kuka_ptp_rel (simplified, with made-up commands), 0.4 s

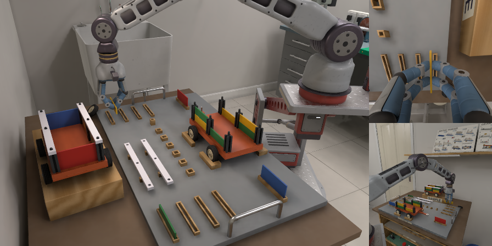R joints 81 59 58 0 62 -20, 398 -729 87, 0 -1 -100, 49 -87 1, 0, tips 18 -6 146, 18 8 145, -18 7 145, -18 -6 146. Torso joints 416. Base. Camera 1342 -412 546, -87 -7 -48, -8 100 1

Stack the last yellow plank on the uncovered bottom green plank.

PTP_REL {A1 -5.72, A2 -13.22, A3 20.50, A4 -0.97, A5 -7.30, A6 6.34}
